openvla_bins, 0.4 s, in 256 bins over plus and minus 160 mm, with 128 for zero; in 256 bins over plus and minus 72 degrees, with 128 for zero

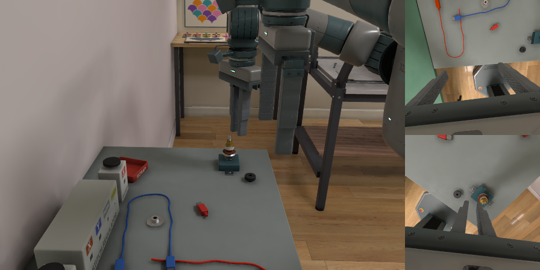R 92 -16 931, -1 92 40, -49 -35 80, 20. L 117 -11 600, -1 91 40, -3 -40 91, 128. Camera 483, 1 -92 -40

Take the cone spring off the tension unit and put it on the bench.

119 144 151 128 128 128 40 128 128 128 128 128 128 255
